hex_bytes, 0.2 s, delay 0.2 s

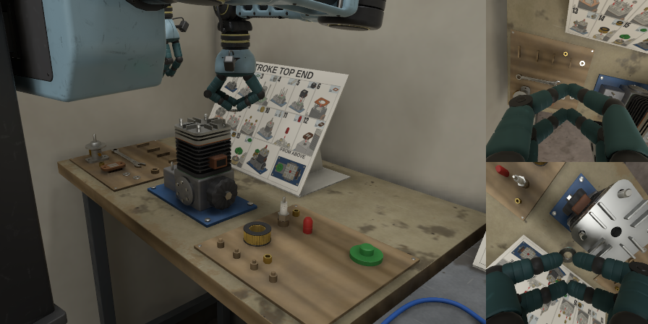R -15 218 912, 0 100 0, -99 0 13, 9, tips 19 -12 109, 19 13 109, -19 7 108, -19 -6 108. L -204 167 1135, 0 100 0, 79 0 -61, 0, tips 19 6 128, 19 -4 127, -19 -5 127, -19 5 127. Base. Camera 412, 0 34 94, 100 0 0

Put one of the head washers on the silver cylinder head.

7AC8AE83780D8027E6FFF800800800800800800800800800800800800800800800800800800FE080081E8058007D68038007C981080083580E800800800
